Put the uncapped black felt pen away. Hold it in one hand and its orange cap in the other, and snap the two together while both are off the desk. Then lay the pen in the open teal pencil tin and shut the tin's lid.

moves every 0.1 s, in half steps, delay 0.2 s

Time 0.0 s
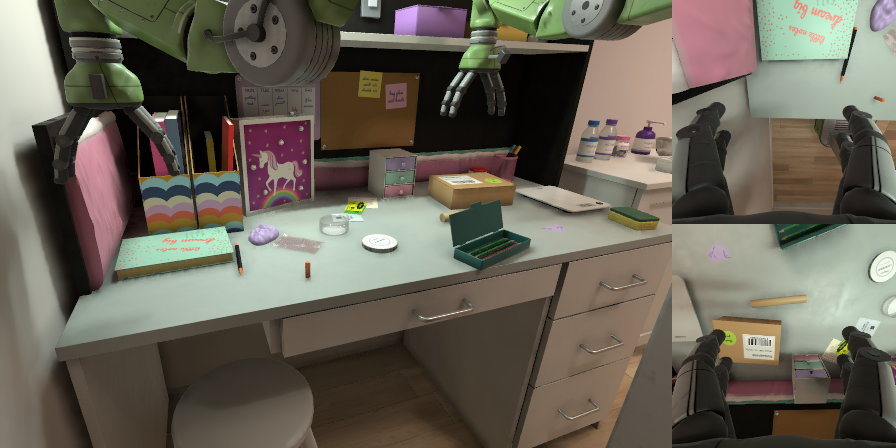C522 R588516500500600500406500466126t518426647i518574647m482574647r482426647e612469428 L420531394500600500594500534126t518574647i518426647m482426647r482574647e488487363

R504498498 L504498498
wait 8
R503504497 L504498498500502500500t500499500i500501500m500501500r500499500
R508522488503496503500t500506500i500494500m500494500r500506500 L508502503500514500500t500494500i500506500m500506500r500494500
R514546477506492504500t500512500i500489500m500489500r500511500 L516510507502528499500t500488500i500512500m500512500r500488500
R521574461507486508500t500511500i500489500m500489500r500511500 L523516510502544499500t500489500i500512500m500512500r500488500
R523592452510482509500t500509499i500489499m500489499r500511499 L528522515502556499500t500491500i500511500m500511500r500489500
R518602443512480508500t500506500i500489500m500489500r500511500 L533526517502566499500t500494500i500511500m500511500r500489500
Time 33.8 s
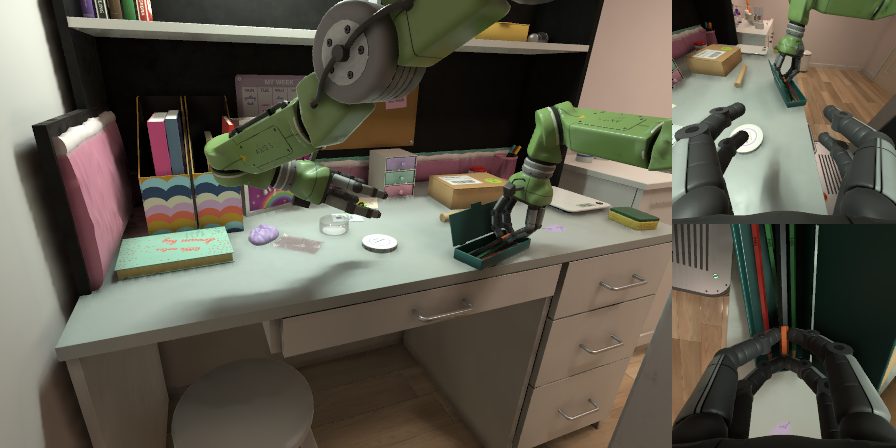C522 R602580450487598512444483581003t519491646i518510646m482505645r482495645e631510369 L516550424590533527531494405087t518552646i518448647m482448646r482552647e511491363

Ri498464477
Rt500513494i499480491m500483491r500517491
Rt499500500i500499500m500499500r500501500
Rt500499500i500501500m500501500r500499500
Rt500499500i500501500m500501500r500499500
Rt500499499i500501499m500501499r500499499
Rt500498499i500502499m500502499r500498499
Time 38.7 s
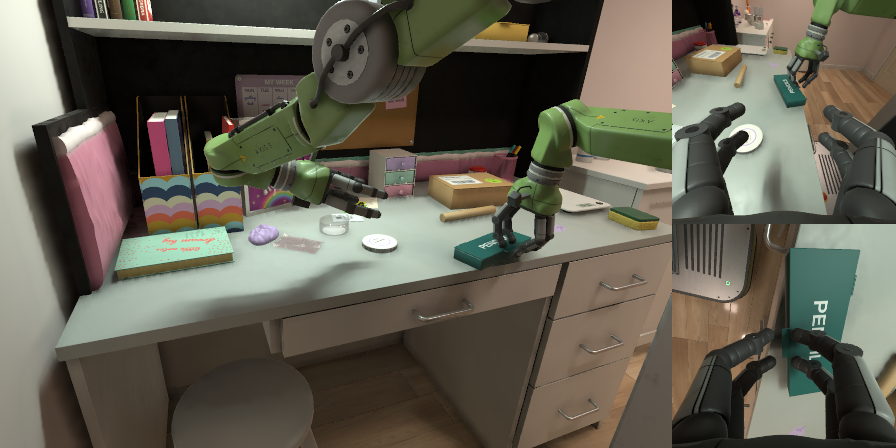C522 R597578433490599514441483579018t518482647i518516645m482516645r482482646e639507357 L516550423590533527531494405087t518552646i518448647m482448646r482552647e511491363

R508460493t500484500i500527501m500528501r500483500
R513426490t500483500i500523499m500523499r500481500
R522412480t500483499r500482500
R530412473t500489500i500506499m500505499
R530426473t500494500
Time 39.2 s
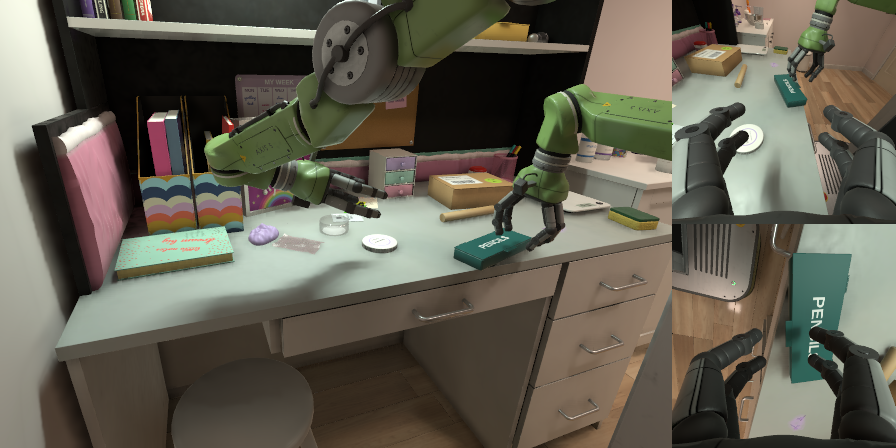C522 R599570431491599512441485579058t518466647i518540648m482541648r482467647e640507355 L516550424590533527531494405087t518552646i518448647m482448646r482552647e511491363

R524446479
R514466488
hold
hold
hold
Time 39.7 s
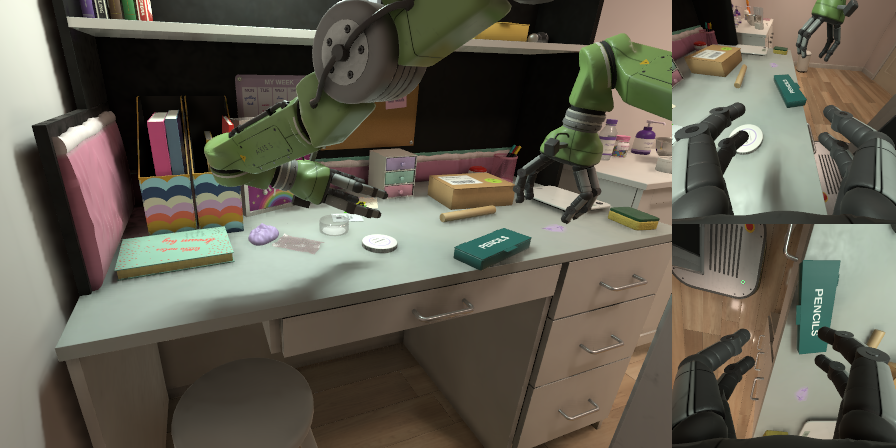C522 R605553425491599512441485579075t518455647i518546647m482546647r482455647e641503348 L516550423590533527531494405087t518552646i518448647m482448646r482552647e511491363

hold
hold
hold
R501500497
hold
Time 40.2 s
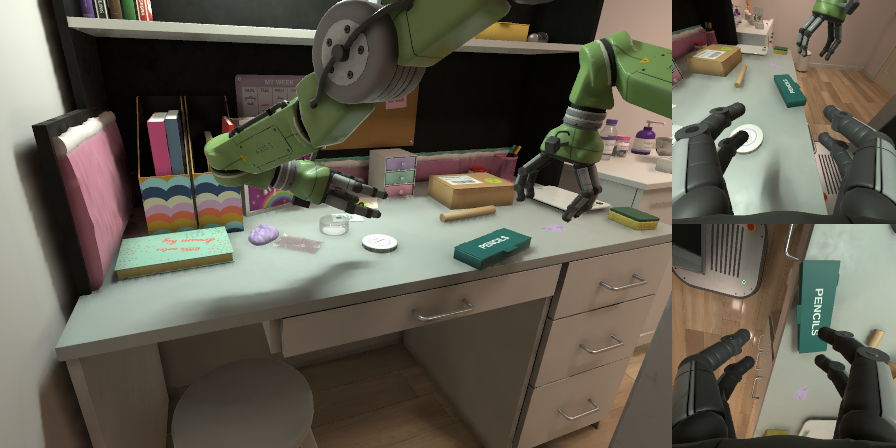C522 R605552425492599512441486579075t518455647i518546647m482546647r482455647e641503348 L516550424590533527531494405087t518552646i518448647m482448646r482552647e511491363

hold
hold
hold
hold
hold
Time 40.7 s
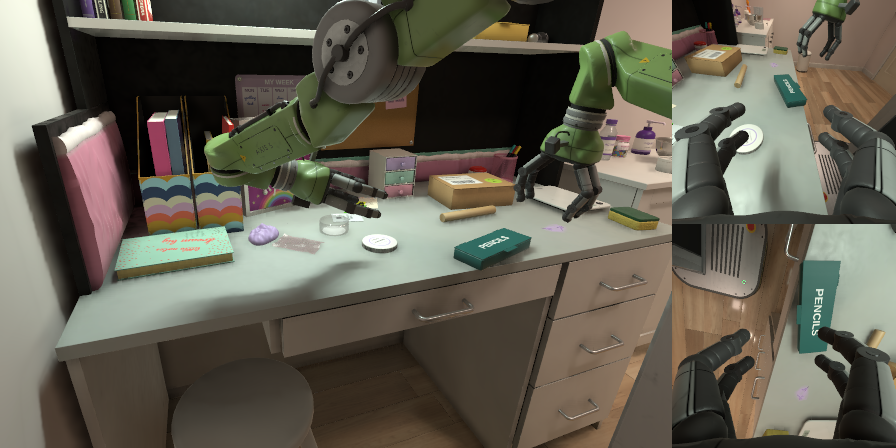C522 R605553425492599511441486579075t518455647i518546647m482546647r482455647e641503348 L516550424590533527531494405087t518552646i518448647m482448646r482552647e511491363

hold
hold
hold
hold
hold
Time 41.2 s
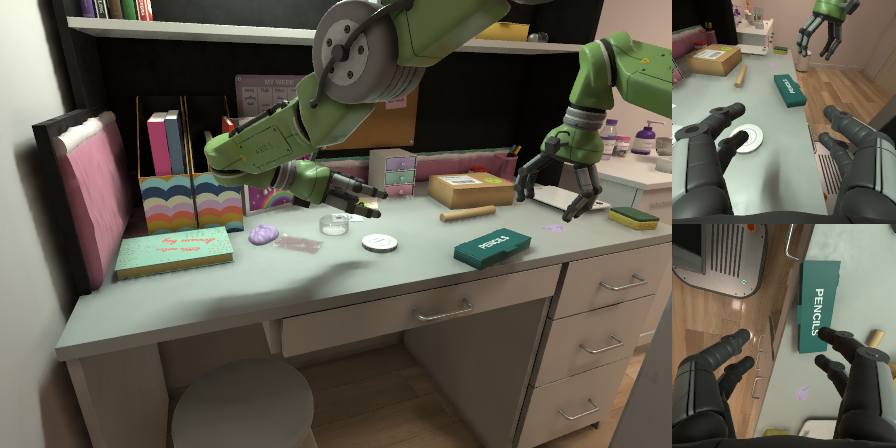C522 R605553425492599511441486579075t518455647i518546647m482546647r482455647e641503348 L516550424590533527531494405087t518552646i518448647m482448646r482552647e511491363

done
